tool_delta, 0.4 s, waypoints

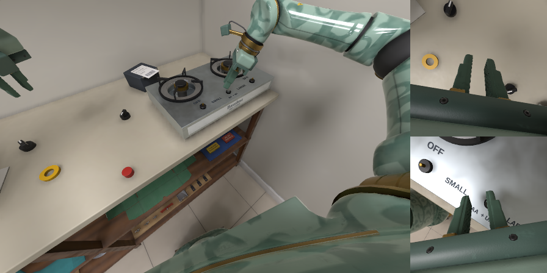R 81 285 462, -39 92 3, 12 2 99, 24. L -465 201 301, -38 91 15, 38 0 93, 20. Base. Camera 411, 0 80 60, 100 0 0

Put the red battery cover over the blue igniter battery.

R594380540500483501526 L500500501500500500501
